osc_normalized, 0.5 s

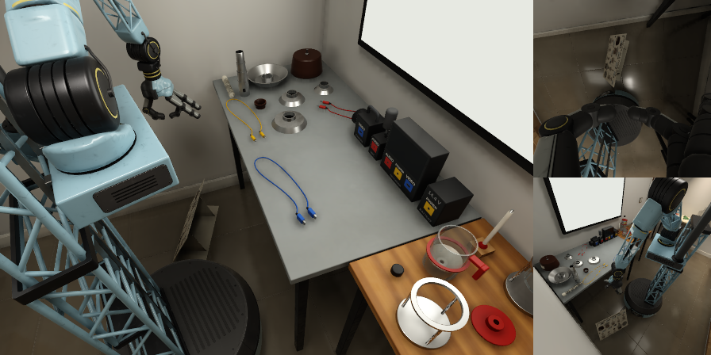R 296 506 868, -1 -1 -100, 90 -43 0, 16, tips 0 -21 157, 30 125 157, 0 19 160, -30 123 158. Base. Camera 119 -599 1562, 33 61 -72, 84 -54 -6

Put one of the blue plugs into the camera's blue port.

[0.245, -0.454, 0.411, -0.029, -0.016, 0.150, 0.78, 0.000, 0.000, 0.000, 0.000, 0.000, 0.000, 0.000, 0.000, 0.000, 0.000, 0.000, 0.000, 0.000, 0.000, 0.000]
